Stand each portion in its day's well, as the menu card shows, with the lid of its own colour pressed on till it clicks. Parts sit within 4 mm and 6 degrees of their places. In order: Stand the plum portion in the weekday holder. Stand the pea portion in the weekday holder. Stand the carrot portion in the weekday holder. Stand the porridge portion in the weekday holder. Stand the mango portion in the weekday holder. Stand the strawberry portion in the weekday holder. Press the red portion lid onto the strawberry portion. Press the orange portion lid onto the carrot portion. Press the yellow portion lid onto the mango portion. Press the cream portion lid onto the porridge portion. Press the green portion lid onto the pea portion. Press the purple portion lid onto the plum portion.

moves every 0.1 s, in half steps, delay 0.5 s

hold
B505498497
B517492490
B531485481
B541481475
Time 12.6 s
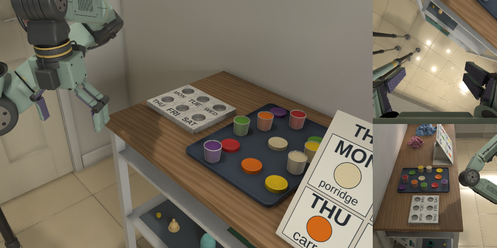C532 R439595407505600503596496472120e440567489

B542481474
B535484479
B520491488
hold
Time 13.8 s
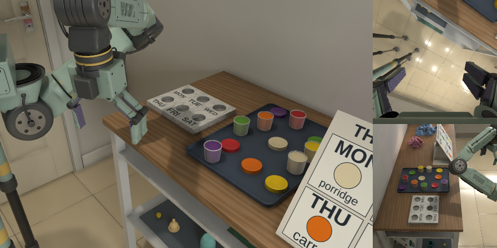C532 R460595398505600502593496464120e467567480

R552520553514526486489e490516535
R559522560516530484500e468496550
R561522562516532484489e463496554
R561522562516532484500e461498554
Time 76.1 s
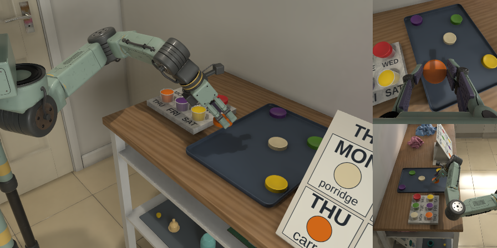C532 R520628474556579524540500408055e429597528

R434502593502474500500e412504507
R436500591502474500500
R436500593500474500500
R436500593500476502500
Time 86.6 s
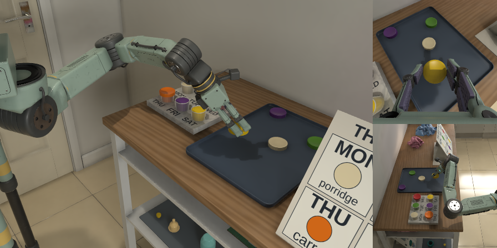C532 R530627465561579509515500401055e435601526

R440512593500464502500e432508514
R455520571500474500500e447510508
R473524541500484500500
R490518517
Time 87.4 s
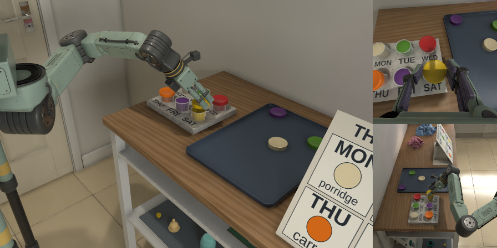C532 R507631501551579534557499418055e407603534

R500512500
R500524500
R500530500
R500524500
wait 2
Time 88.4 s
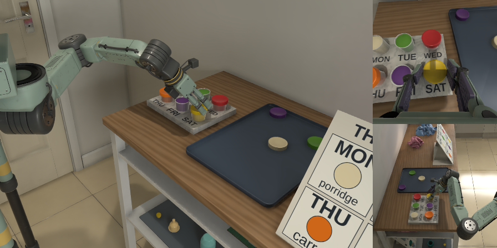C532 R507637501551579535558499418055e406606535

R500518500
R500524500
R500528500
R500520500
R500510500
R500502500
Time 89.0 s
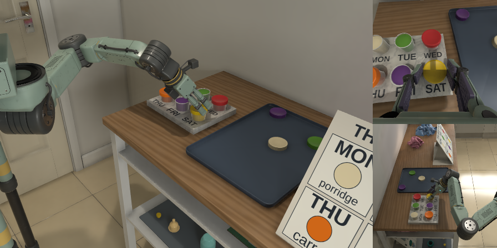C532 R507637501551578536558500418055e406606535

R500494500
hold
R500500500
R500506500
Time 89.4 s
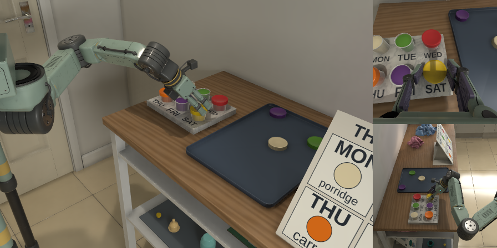C532 R507637501551578536558500418055e406606535

R500508500
hold
hold
R500502500500500500510
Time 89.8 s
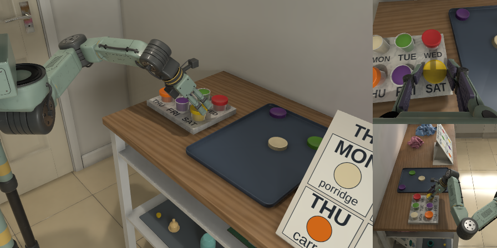C532 R507636501550579535558500418055e407606535

hold
hold
hold
R500498500
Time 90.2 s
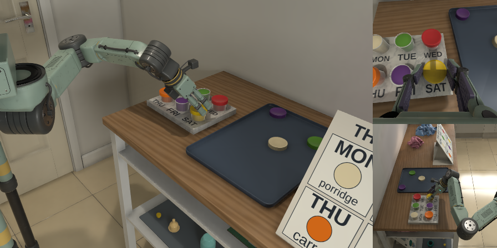C532 R507637501550579535558500418055e406606535

hold
hold
hold
R504486499
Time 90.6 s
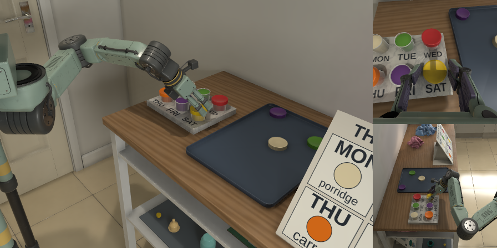C532 R507637501550579535558500418065e406606535

R515470494500502500500
R541462479500506500500
R569466462500512500500
R589482453500514500500
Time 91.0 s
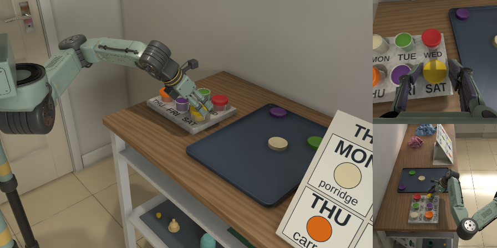C532 R507637501550579535558500418065e406606535

R595492449500516500500e588480475
R597498448500516500500
R597500446500516498503
R595502447500516498503
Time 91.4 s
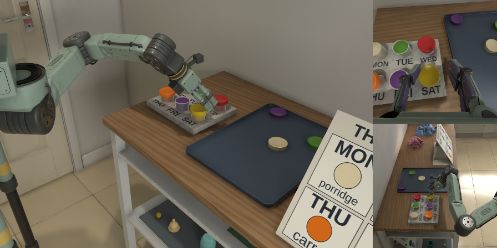C532 R515630497552579533554500416065e415602533

R597502448500516498503
R597500450500516498500
R595506449500516498500
R588524453500516498500
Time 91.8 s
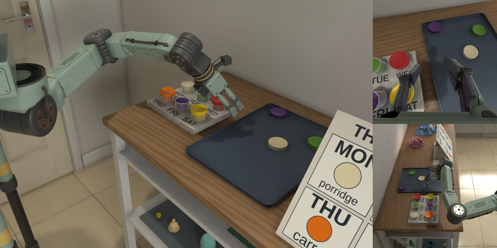C532 R535629486554579527545500411065e434599527

R575542461500514498500e549516464
R550548474e529522479
R522540489500504496500e511520493
R504524497
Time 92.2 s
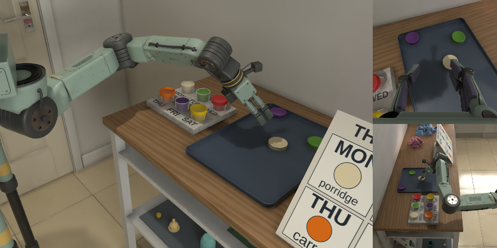C532 R555630475557579521534500406068e450600517

R500510502
hold
hold
hold
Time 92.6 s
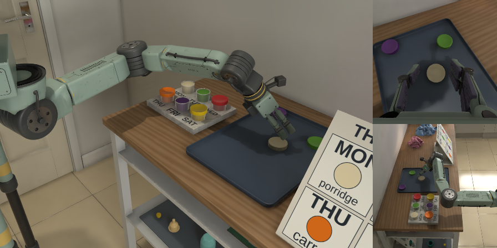C532 R566638469559579517528500404068e458604511

R500518500
R500534498
R500540498
R500532500500500500475
R498522500
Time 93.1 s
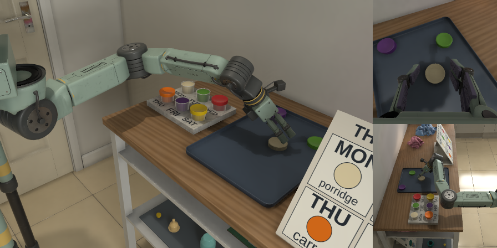C532 R565639469560578517528500404068e457604512

hold
R500502500
hold
hold
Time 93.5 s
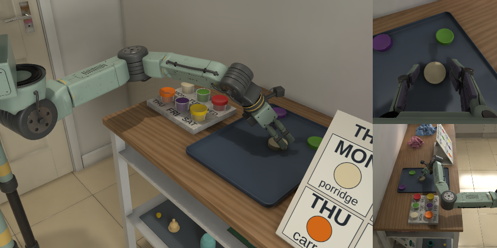C532 R566646469560578517528500404068e457608512

hold
hold
R500482500
R500458502
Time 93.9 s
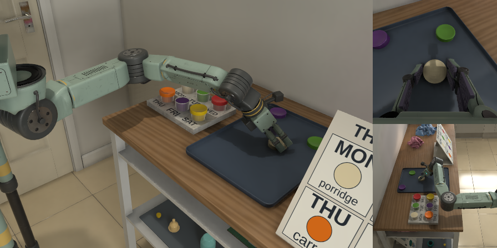C532 R565648469559579517528500404055e457609512

R493426507500498500500
R484408518500496500500
R462422544500490500500e467452520
R441450569500484502500e447466536
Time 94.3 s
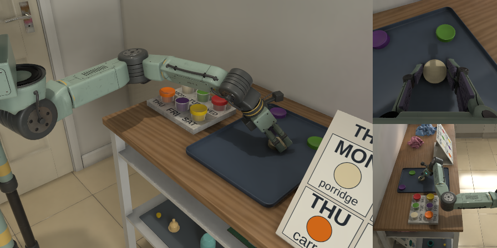C532 R565648469559579517528500404055e457608512

R427478588500478502500
R424496589500478502500
R422502591500478500500
R420502593500478500500e420502541
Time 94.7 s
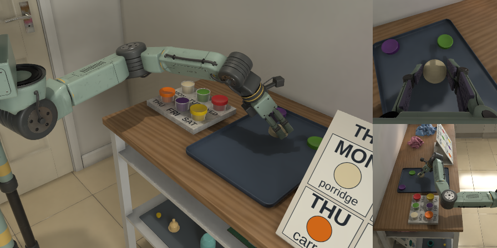C532 R563632471559578518530500405055e454600514

R422502591500478502500e421498535
R422502593500476502500e420498530
R422502591500478502500
R422500591500478500500
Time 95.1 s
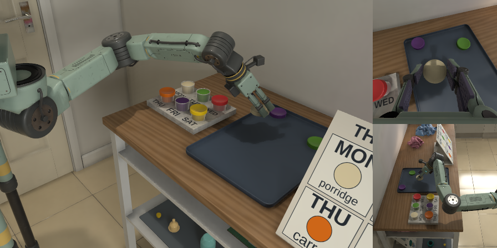C532 R549628489556579527543500410055e439600524

R420500593500478500500
R422502589500478502500
R422502591502478502500e420502510
R422502589502478502500e423502507
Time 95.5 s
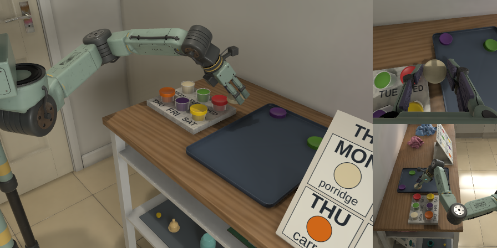C532 R533628508551579535557499418055e423600531

R422504589500478500500e425506503
R427510586500478500500
R448518562500484500500
R469526538500490502500
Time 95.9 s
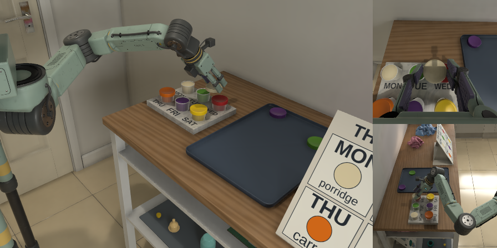C532 R517628527545579542569499427055e406602534

R486518516
hold
hold
hold
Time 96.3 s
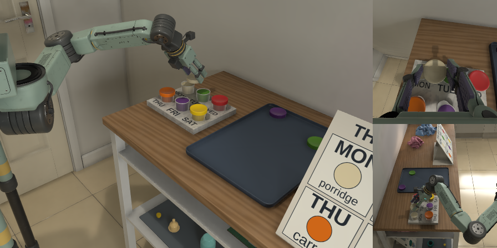C532 R501629545538579549579500438055e392604535

R502502500
hold
hold
hold
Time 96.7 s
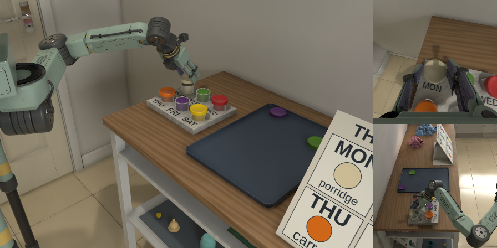C532 R499632548536579549580500441055e390605535

R500512498
R500524498
R500528500
R500522500
R498514500
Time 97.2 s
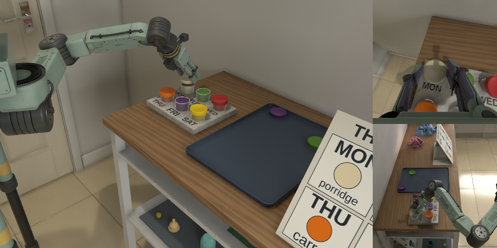C532 R499632548536579549580500441055e390606535

R498506500500500500500
hold
hold
R500512500
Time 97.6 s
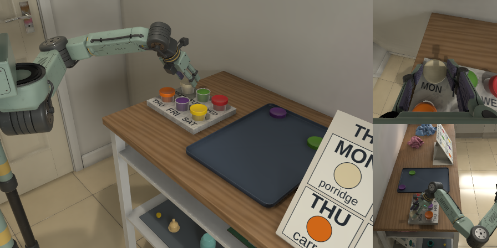C532 R499637548537579549580500441055e390608535

R500518500
R500524500
R500528502
R500520502
R500512500
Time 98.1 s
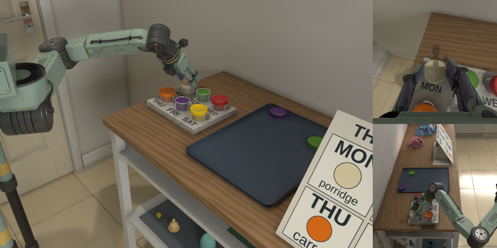C532 R499637548537578550580500440055e390609535

R500502500
R500494500
hold
R500500500
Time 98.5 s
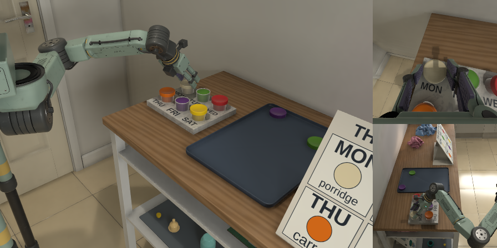C532 R499637548538578551580500440055e389609535

R500506500
R500506500
hold
R500506502
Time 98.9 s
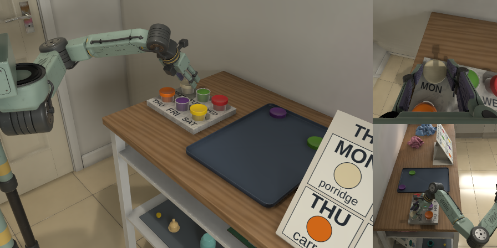C532 R499637548537579549580500441055e390608535

hold
hold
R500504502500500500510
R500502502
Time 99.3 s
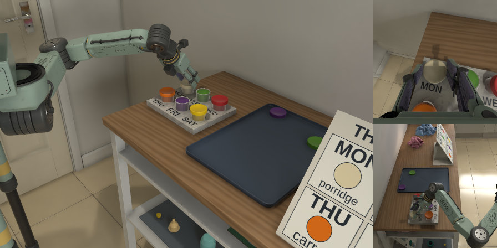C532 R499637548537579550580500440055e390609535

hold
hold
hold
hold
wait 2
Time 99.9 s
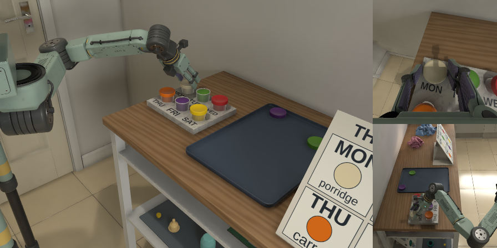C532 R499638548537578550580500440065e390609535

R502480498
R509462493500502500500e512474499
R538458470500508500500e536466500
R569470444500514500500
R589484428500516500500
R592496427500518500500
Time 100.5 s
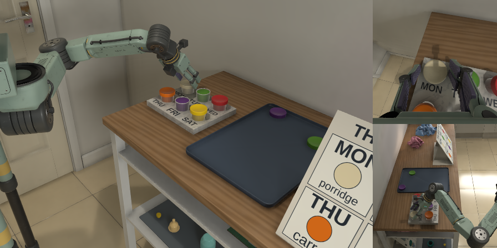C532 R499636548537579550580500441065e390608535

R594500425500520500500
R596500423500520498500
R596500423500518498500e587490481
R594500425500518498500e584486476
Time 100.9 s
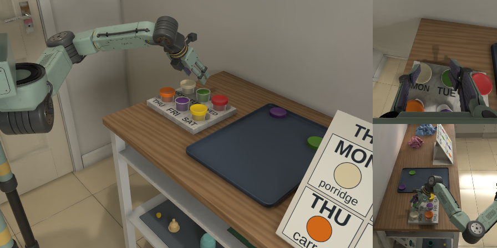C532 R511629538541579546575500434065e402603535

R594498425500520498500
R594500425500520498503
R592500427500520498503
R594500425500520498500
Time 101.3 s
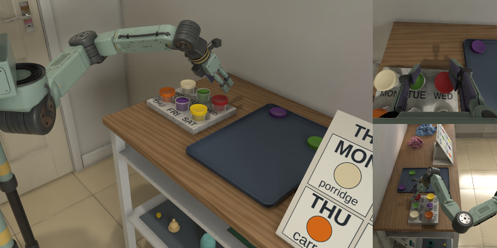C532 R530630523546579541566500425065e421602532

R594500425500518498500
R594500425500518498500e579496447
R596500425502520498500e578494441
R594498425502520498500e574498437
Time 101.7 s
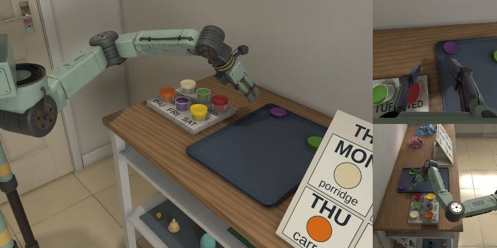C532 R550629507552579534555500416068e438601524

R594500425500520498500e571502432
R594504427500518498500e565504427
R589520430500518498500e564512425
R581536435500516498500e553522430
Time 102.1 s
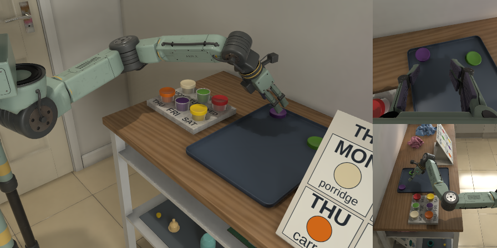C532 R569630491556578527543500410068e455600513

R551546460500510498500e534526456
R524544483e512524483
R506528499500502496500
hold
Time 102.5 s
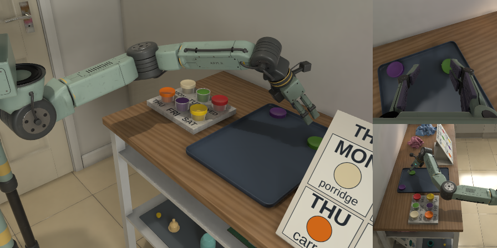C532 R588631475559578519531500405068e470601497

hold
hold
hold
hold
